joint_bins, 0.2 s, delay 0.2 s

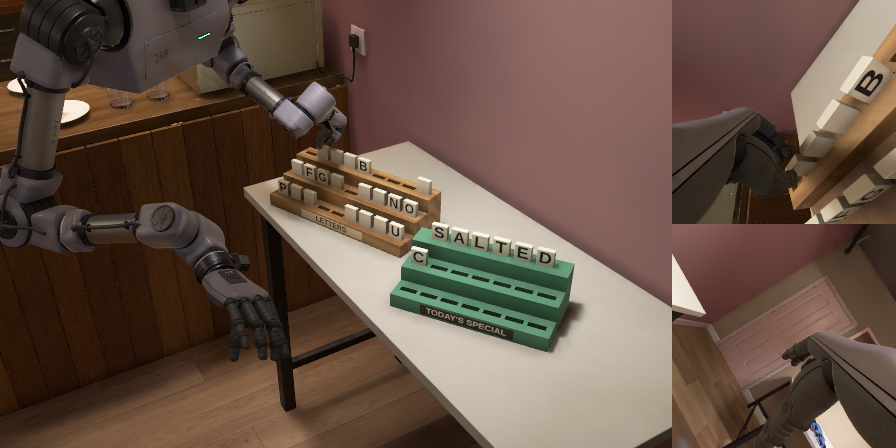R joints -22 16 126 145 50 -150, 422 -326 213, 38 -48 -79, 86 -13 49, 96, tips 15 -12 123, 26 105 124, 5 106 125, -16 106 122, -40 102 103. L joints -48 27 119 -20 -100 87, 72 496 150, -48 14 -86, -19 -98 -5, 17, tips 15 -31 124, 22 -63 125, 5 -63 125, -11 -40 66, -27 -37 59. Torso joints 645. Base. Camera 975 -1012 965, -43 74 -52, 87 48 -4

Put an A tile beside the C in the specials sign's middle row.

128 128 128 128 128 128 255 128 128 128 128 128 128 128 128 128 128 128 128 128 128 128 129 126 124 126 131 128 47 128 128 128 128 128 128 128 128 128 128 128 128 128 128 128 128 128 128 128
